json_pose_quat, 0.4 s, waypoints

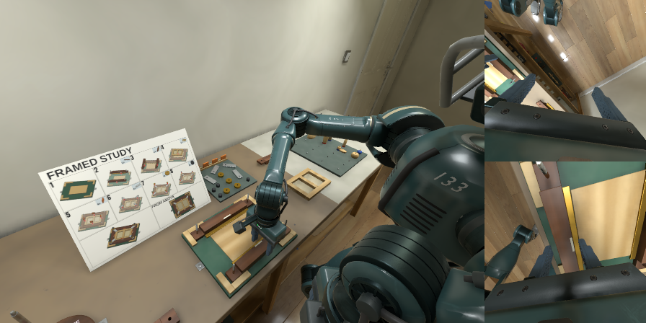R 417 -8 855, -2 -3 -100, 75 -66 0, 50. L 349 290 1057, 0 0 -100, 0 100 0, 110. Base. Camera 469 395 1432, 6 -82 -57, -99 -11 6
{"right": {"position": [0.417, -0.008, 0.855], "rotation": [0.010, 0.911, 0.412, -0.016], "gripper": 0.050}, "left": {"position": [0.349, 0.290, 1.057], "rotation": [0.000, 0.000, 1.000, 0.000], "gripper": 0.110}, "base": [0.000, 0.000, 0.000]}

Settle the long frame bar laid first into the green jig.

{"right": {"position": [0.417, -0.008, 0.837]}}
